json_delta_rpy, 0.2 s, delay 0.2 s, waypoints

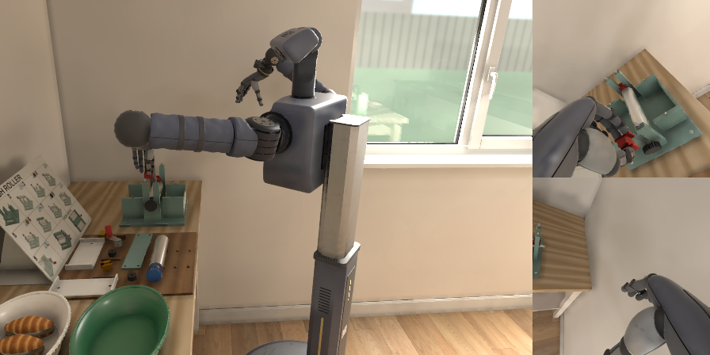R 456 -336 418, 0 0 -100, 100 0 0, 96, tips 15 -12 123, 21 106 124, 4 106 125, -13 107 122, -28 104 102. L 549 176 228, 0 0 -100, -64 77 0, 18, tips 16 -30 124, 22 -63 126, 4 -64 125, -13 -57 122, -28 -59 110. Base. Camera -498 1188 731, 46 -82 -34, -86 -50 4

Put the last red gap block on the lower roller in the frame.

{"right": {"position": {"x": 0.9, "y": 1.0, "z": 0.4}, "rotation": {"roll": 0.1, "pitch": 0.0, "yaw": 0.0}, "thumb": {"thumb_x": 0.0, "thumb_y": 0.1, "thumb_z": 0.0}}, "left": {"position": {"x": 22.9, "y": -29.1, "z": -7.0}, "rotation": {"roll": -0.1, "pitch": -0.2, "yaw": -2.5}, "grip": 0.04, "thumb": {"thumb_x": 3.2, "thumb_y": -23.1, "thumb_z": -8.1}, "index": {"index_x": -1.1, "index_y": 14.4, "index_z": -5.0}, "middle": {"middle_x": 0.2, "middle_y": 7.5, "middle_z": -2.9}, "ring": {"ring_x": 0.0, "ring_y": -0.8, "ring_z": 0.0}, "little": {"little_x": -0.1, "little_y": -0.6, "little_z": 0.0}}, "base": {"forward": -0.1, "left": 0.0, "turn_left": 0.0}}
